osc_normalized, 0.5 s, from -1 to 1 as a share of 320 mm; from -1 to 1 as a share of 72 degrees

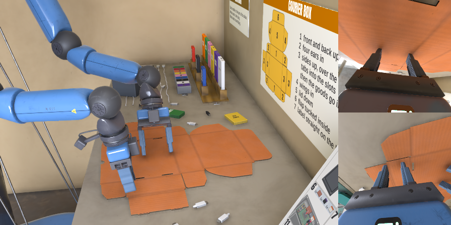R 482 -259 32, 14 4 -99, -20 98 1, 35. L 530 -77 20, 12 -53 -84, 98 21 0, 69. Base. Camera 681 -1030 557, -10 91 -40, 99 8 -6

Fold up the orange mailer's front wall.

[-0.057, 0.175, -0.003, 0.089, 0.111, 0.008, 0.26, 0.000, 0.000, 0.000, 0.000, 0.000, 0.000, -0.49, 0.000, 0.000, 0.000]
